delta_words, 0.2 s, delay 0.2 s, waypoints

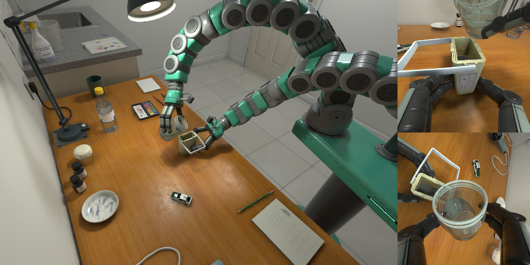R -79 541 608, -5 77 -64, -45 -59 -68, 60, tips 0 -42 145, 12 34 146, -12 36 147. L 1 635 623, -82 45 -35, -40 0 92, 33, tips 0 28 145, 12 -24 147, -12 -22 146. Camera 1415, 3 67 74, 100 -4 0

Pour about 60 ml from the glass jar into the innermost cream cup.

R left 12 up 5 near 15 tipnear 1 cw 6 tipright 3 close 14t500532492i500476494m500475494 L right 5 away 2 tipaway 0 open 4t500502500i500497500m500497500
